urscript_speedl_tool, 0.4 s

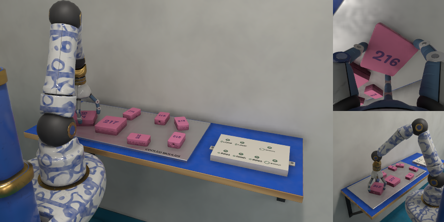R -368 551 1230, 0 100 5, -3 -5 100, 113, tips 0 -58 147, 60 33 147, -59 32 147. Base. Camera 584, 0 40 92, 100 0 0

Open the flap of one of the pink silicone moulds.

speedl(in_tool([-0.001, 0.006, -0.002, -0.27, 0.00, 0.00]), a=5)
rq_move(79)
set_thumb([0.000, 0.000, 0.000])
set_index([0.000, 0.000, 0.000])
set_middle([0.000, 0.000, 0.000])
set_base([0.000, 0.000, 0.000])
